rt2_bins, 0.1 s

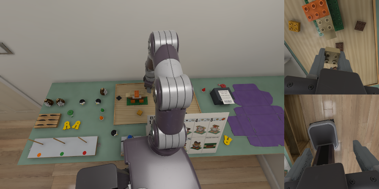R 306 -166 239, 0 0 -100, 0 -100 0, 94. L 88 566 151, 2 1 -100, 57 82 2, 31. Base. Head 81 57. Camera -49 71 868, 9 54 -84, 99 -16 0

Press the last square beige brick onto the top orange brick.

0 128 128 128 128 128 128 0 111 131 128 128 128 151 199 128 128 128 128 128
